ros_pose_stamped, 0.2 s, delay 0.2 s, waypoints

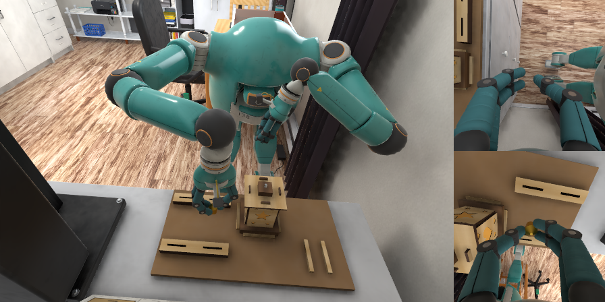R 573 -126 121, 0 0 -100, 20 -98 0, 12, tips 0 -14 145, 12 14 146, -12 15 146. L 296 4 130, 3 -37 -93, -100 0 -3, 12, tips 0 15 146, 12 -14 147, -12 -14 147. Camera 895 -103 600, -74 0 -68, -4 100 4
right_pose: {position: {x: 0.5725, y: -0.1260, z: 0.1209}, orientation: {x: 0.995, y: 0.100, z: -0.001, w: 0.002}}
right_gripper: {position: 0.0119}
right_thumb: {thumb_x: 0.0000, thumb_y: -0.0144, thumb_z: 0.1452}
right_index: {index_x: 0.0115, index_y: 0.0139, index_z: 0.1462}
right_middle: {middle_x: -0.0115, middle_y: 0.0153, middle_z: 0.1464}
left_pose: {position: {x: 0.2957, y: 0.0036, z: 0.1299}, orientation: {x: 0.693, y: -0.695, z: 0.147, w: 0.123}}
left_gripper: {position: 0.0125}
left_thumb: {thumb_x: 0.0000, thumb_y: 0.0152, thumb_z: 0.1456}
left_index: {index_x: 0.0115, index_y: -0.0144, index_z: 0.1469}
left_middle: {middle_x: -0.0115, middle_y: -0.0144, middle_z: 0.1467}

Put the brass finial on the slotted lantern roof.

right_pose: {position: {x: 0.5414, y: -0.0296, z: 0.2021}, orientation: {x: 0.956, y: 0.293, z: -0.005, w: 0.003}}
right_gripper: {position: 0.0000}
right_thumb: {thumb_x: 0.0000, thumb_y: -0.0019, thumb_z: 0.1394}
right_index: {index_x: 0.0115, index_y: 0.0044, index_z: 0.1427}
right_middle: {middle_x: -0.0115, middle_y: 0.0043, middle_z: 0.1425}
left_pose: {position: {x: 0.2956, y: 0.0035, z: 0.1301}, orientation: {x: 0.693, y: -0.696, z: 0.145, w: 0.120}}
left_thumb: {thumb_x: 0.0000, thumb_y: 0.0153, thumb_z: 0.1455}
left_index: {index_x: 0.0115, index_y: -0.0140, index_z: 0.1470}
left_middle: {middle_x: -0.0115, middle_y: -0.0136, middle_z: 0.1467}
